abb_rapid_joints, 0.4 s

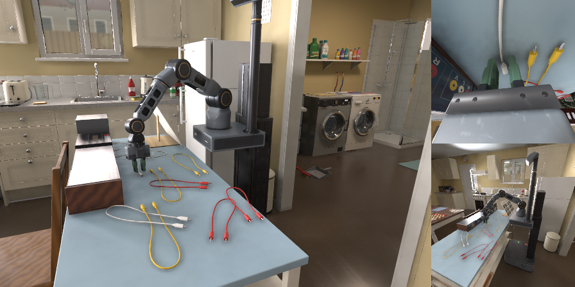R joints -23 54 86 14 39 -87, 536 232 26, -2 16 -99, -99 -14 0, 22. Torso joints 527. Base. Camera 658 1391 472, -37 -89 -28, -92 38 1
MoveAbsJ [-22.8,54.2,85.6,14.5,38.5,-86.7], vmax, fine, tool0;
g_MoveTo 21.7;
Set_torso [527.5];
Set_base [0.0,0.0,0.0];

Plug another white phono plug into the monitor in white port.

MoveAbsJ [-22.8,55.4,85.1,14.7,37.8,-86.9], vmax, fine, tool0;
